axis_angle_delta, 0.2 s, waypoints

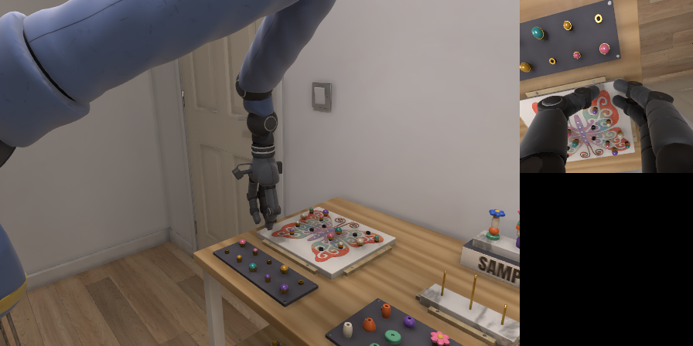R 668 -383 72, 0 0 -100, 65 76 1, 22, tips 0 -23 177, 15 21 178, -15 22 178. Camera -161 -796 512, 84 43 -32, 44 -89 -4

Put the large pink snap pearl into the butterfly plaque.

position: -3.3 2.3 -0.1; rotation: 0.05 0.18 -0.98 3.1; gripper: 2.2; thumb: 0.0 0.0 0.0; index: 0.0 0.0 0.0; middle: 0.0 0.0 0.0
